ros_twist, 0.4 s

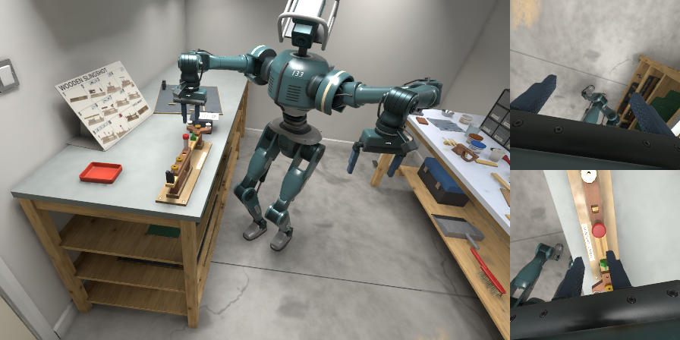R 543 -88 218, 1 0 -100, 67 -74 1, 34. L 353 536 267, -1 0 -100, 71 -71 -1, 110. Base. Camera 1069 714 690, -62 -53 -58, -70 70 10

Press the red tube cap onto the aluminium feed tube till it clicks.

right_twist: {linear: {x: 0.000, y: -0.002, z: -0.001}, angular: {x: 0.00, y: 0.00, z: 0.00}}
right_gripper: {position: 0.034}
left_twist: {linear: {x: 0.000, y: 0.000, z: 0.000}, angular: {x: 0.00, y: 0.00, z: 0.00}}
left_gripper: {position: 0.110}
cmd_vel: {linear: {x: -0.147, y: -0.152}, angular: {z: 0.173}}
